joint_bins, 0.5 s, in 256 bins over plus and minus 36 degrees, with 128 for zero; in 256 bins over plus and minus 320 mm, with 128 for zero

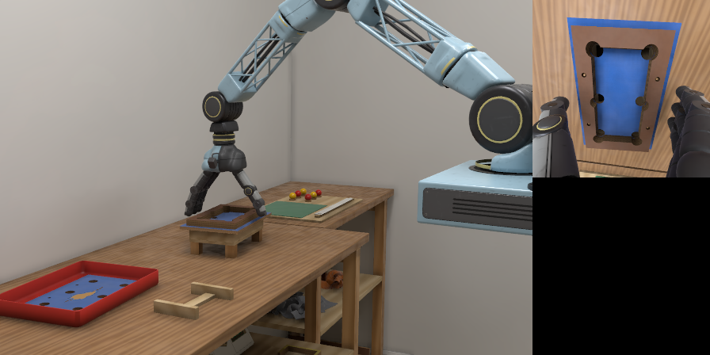R joints 9 51 3 83 -3 48 -16, 818 -105 104, -3 0 -100, 98 18 -3, 152, tips 0 -100 171, 30 98 174, 0 98 174, -30 98 174. Torso joints 527. Camera -265 1536 495, 50 -85 -15, -86 -50 0

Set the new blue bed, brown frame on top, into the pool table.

129 109 129 130 129 141 127 255 128 128 128 128 128 128 128 128 128 128 128 128 128
